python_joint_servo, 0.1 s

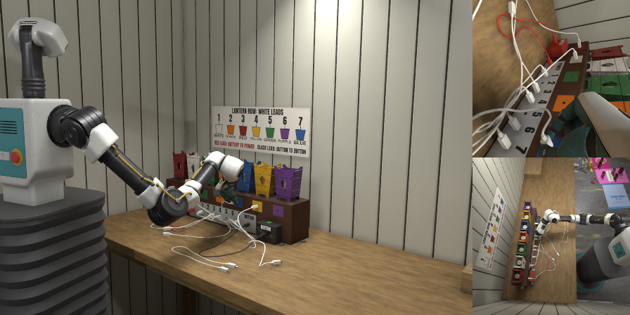R joints 22 35 94 62 -70 -84, 577 -366 124, 61 -17 -77, 28 96 0, 0, tips 15 36 124, 16 56 125, 7 45 63, -10 43 56, -22 42 51. Torso joints 415. Base. Camera -845 -1107 530, 88 45 -14, 46 -89 0
arm.servo_j([0.388, 0.607, 1.632, 1.077, -1.213, -1.469])
arm.gripper.move(0.000)
arm.move_thumb(0.015, 0.036, 0.124)
arm.move_index(0.016, 0.056, 0.125)
arm.move_middle(0.007, 0.045, 0.063)
arm.move_ring(-0.010, 0.043, 0.056)
arm.move_little(-0.022, 0.042, 0.051)
torso.move(0.415)
base.move(0.000, 0.000, 0.000)

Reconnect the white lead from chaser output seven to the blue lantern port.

arm.servo_j([0.391, 0.608, 1.627, 1.077, -1.212, -1.473])
arm.gripper.move(0.001)
arm.move_thumb(0.018, 0.058, 0.115)
arm.move_index(0.021, 0.034, 0.115)
arm.move_middle(0.007, 0.045, 0.062)
arm.move_little(-0.021, 0.041, 0.051)
